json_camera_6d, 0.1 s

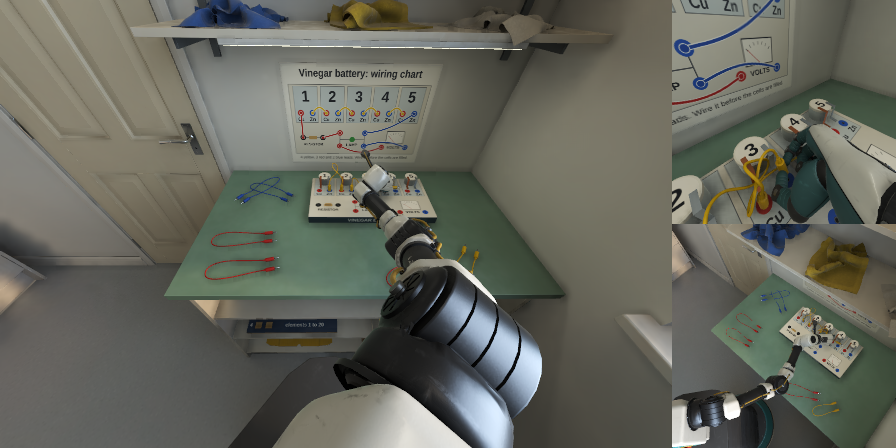R 162 -164 971, -30 21 93, 86 -36 36, 2, tips 18 34 106, 19 57 108, 6 45 64, -10 43 57, -22 42 52. Base. Head -50 45. Camera 1484, 1 -70 -72
{"arm": {"position": [0.162, -0.164, 0.971], "rotation": [-0.410, -0.909, 0.077, 0.862, -0.359, 0.358], "gripper": 0.002, "thumb": [0.018, 0.034, 0.106], "index": [0.019, 0.057, 0.108], "middle": [0.006, 0.045, 0.064], "ring": [-0.010, 0.043, 0.057], "little": [-0.022, 0.042, 0.052]}, "base": [0.000, 0.000, 0.000], "head": [-0.881, 0.785]}

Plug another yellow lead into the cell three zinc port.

{"arm": {"position": [0.163, -0.161, 0.973], "rotation": [-0.409, -0.909, 0.081, 0.863, -0.357, 0.358], "gripper": 0.000, "thumb": [0.018, 0.041, 0.103], "index": [0.019, 0.051, 0.104], "middle": [0.006, 0.045, 0.063], "ring": [-0.010, 0.043, 0.056], "little": [-0.022, 0.042, 0.052]}, "base": [0.000, 0.000, 0.000], "head": [-0.881, 0.785]}
